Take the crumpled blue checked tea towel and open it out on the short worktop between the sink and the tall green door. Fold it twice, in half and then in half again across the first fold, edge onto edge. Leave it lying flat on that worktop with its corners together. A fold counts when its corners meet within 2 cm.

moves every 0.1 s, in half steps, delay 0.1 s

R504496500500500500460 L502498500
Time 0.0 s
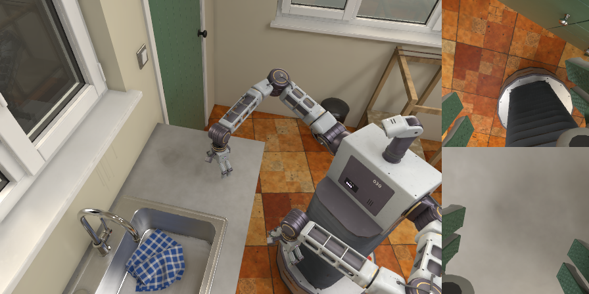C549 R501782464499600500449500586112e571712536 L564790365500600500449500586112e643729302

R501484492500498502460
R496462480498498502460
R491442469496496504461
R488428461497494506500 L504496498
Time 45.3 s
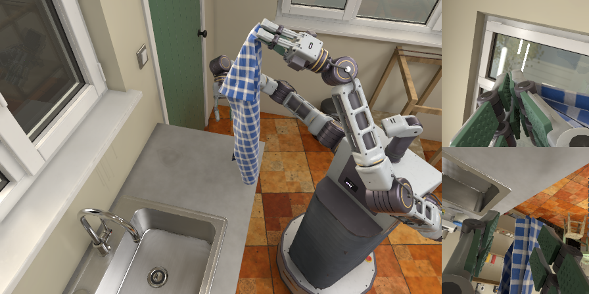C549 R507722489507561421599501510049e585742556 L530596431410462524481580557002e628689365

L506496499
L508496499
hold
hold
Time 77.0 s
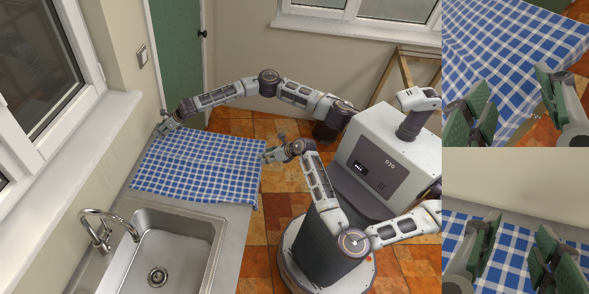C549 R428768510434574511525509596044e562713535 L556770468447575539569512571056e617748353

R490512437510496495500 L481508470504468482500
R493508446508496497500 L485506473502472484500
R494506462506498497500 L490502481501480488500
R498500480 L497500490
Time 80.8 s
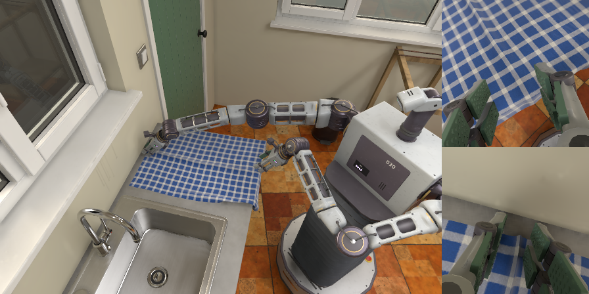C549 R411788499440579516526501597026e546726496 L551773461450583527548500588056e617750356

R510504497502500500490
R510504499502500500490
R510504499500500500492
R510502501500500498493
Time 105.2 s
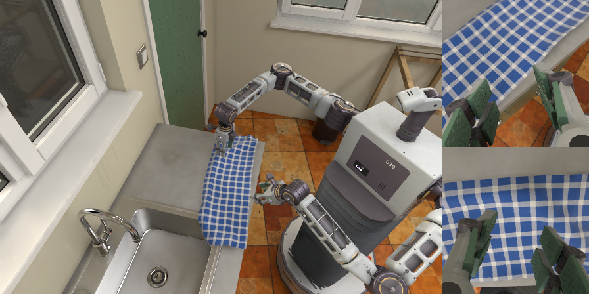C549 R506765477497600503551499586054e578713551 L544768419458578546562488577054e635754321

R475512446498470498500 L513514591486466497500
R475512444498468498500 L513514593486466497500
R475510448498468500500 L510514589486468499500
R480508456498474500500 L511512573488474499500
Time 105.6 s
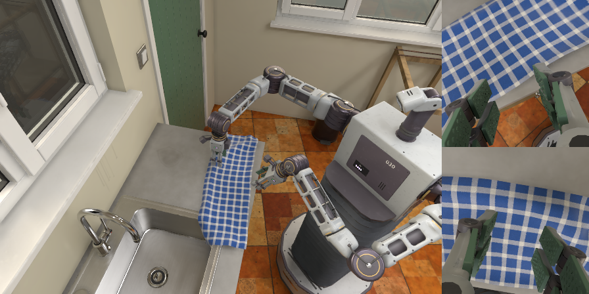C549 R500768466499600501528499596054e568712542 L546771439451583526540495591054e623752338

R487504467498482500500 L511506555492480499500
R494500482498490500500 L507500528
L505498508
R504496498 L504496498500500500500
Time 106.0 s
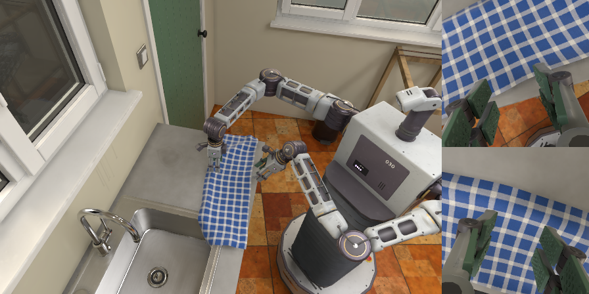C549 R497770460500600500517500599054e563712536 L546773449449585515529500596054e618750352

hold
hold
hold
hold
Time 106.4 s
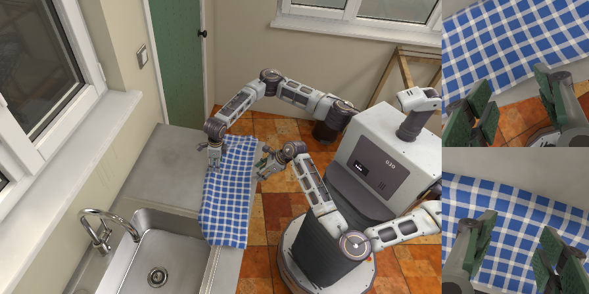C549 R497769460500600500517500599054e563712536 L547773449449585515529500596054e618750352

L502498500
hold
L502498500
Re495492492
Le498496500
R502494500
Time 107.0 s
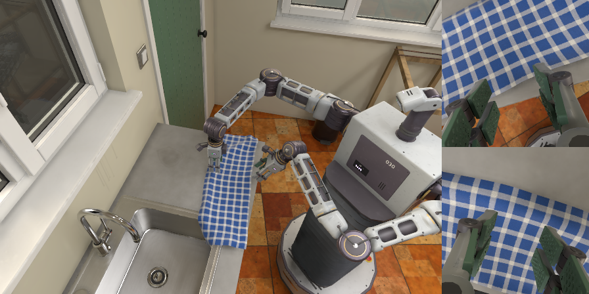C549 R497770460500600500517500599054e563711536 L546773449449585516529500596054e618750353

R500504498 L494504499500498500500
R493522493 L480518498500496500500
R487540489 L462530498500492500500
R482550484 L449538497500490498500
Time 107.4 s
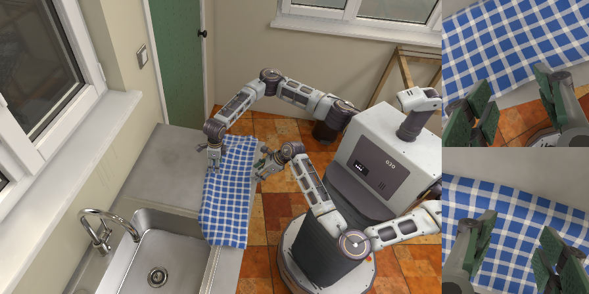C549 R496772459500600500517500599054e563711536 L544775449449585515528500596054e617749353

R485554485 L452540498500492498500
R489552487 L462538500500494500500
R495544492 L476532498500494500500
R500536496 L492524499
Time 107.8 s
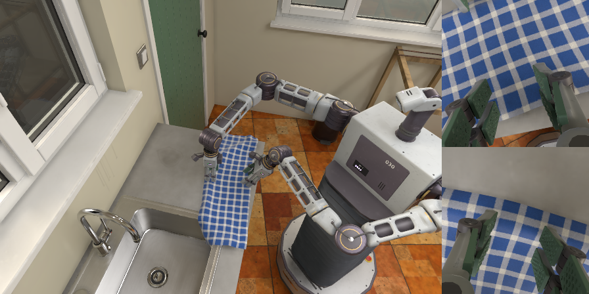C549 R492784456500600500517500599054e559714531 L533784448450586511522500598054e617750359

R502526500 L500518498
R504520500 L502514498
R504510498 L502508500
R502502500502500500500 L504502500
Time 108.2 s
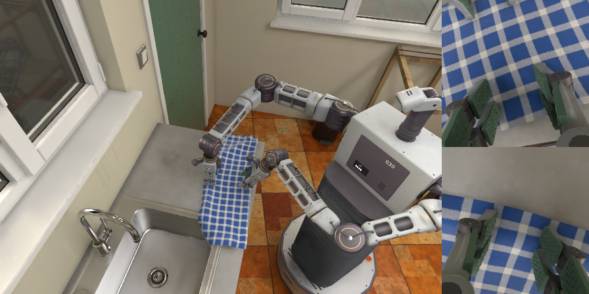C549 R492791456500600500517500599054e559716530 L532789448450586511520500598054e617752360

hold
R502502500500500500500
hold
R504502500500500500490 L502500500500500500490
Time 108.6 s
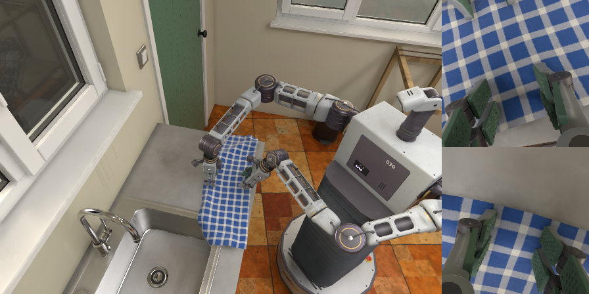C549 R491791456500600500517500599054e558716530 L532790448449586511520500598054e618752360

R504504500500500500490 L500502500500500500490
R504504500500500500490 L500502500500500500490
R504504502500500500490 L502504498500500500490
R504504502500500500490 L502504498500500500490
